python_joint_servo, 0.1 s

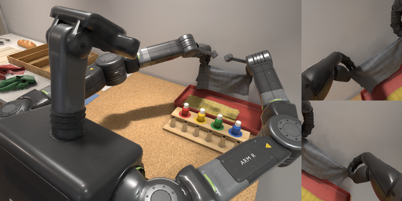R joints 110 32 -81 58 60 -46 31, 816 -243 973, 43 3 -90, 90 6 43, 0, tips 16 42 122, 23 57 125, 6 57 125, -11 43 56, -22 42 51. L joints 112 -6 -83 33 48 -51 48, 819 -38 973, 43 -3 -90, -90 7 -43, 0, tips 17 -46 122, 23 -58 125, 7 -56 124, -10 -43 56, -22 -42 51. Torso joints 138. Base. Camera -100 -305 1380, 71 43 -56, 54 -84 3
right.servo_j([1.920, 0.564, -1.414, 1.021, 1.047, -0.805, 0.545])
right.gripper.move(0.000)
right.move_thumb(0.016, 0.042, 0.122)
right.move_index(0.023, 0.057, 0.125)
right.move_middle(0.006, 0.057, 0.125)
right.move_ring(-0.011, 0.043, 0.056)
right.move_little(-0.022, 0.042, 0.051)
left.servo_j([1.959, -0.110, -1.455, 0.578, 0.839, -0.888, 0.832])
left.gripper.move(0.000)
left.move_thumb(0.017, -0.046, 0.122)
left.move_index(0.023, -0.058, 0.125)
left.move_middle(0.007, -0.056, 0.124)
left.move_ring(-0.010, -0.043, 0.056)
left.move_little(-0.022, -0.042, 0.051)
torso.move(0.138)
base.move(0.000, 0.000, 0.000)

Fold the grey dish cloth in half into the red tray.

right.servo_j([1.921, 0.573, -1.442, 1.008, 1.063, -0.765, 0.540])
right.move_thumb(0.017, 0.053, 0.118)
right.move_index(0.022, 0.050, 0.122)
right.move_middle(0.006, 0.049, 0.121)
right.move_little(-0.021, 0.041, 0.052)
left.servo_j([1.952, -0.154, -1.454, 0.510, 0.836, -0.862, 0.817])
left.move_thumb(0.017, -0.055, 0.119)
left.move_index(0.022, -0.051, 0.122)
left.move_middle(0.006, -0.050, 0.121)
left.move_ring(-0.011, -0.043, 0.056)
left.move_little(-0.021, -0.042, 0.051)
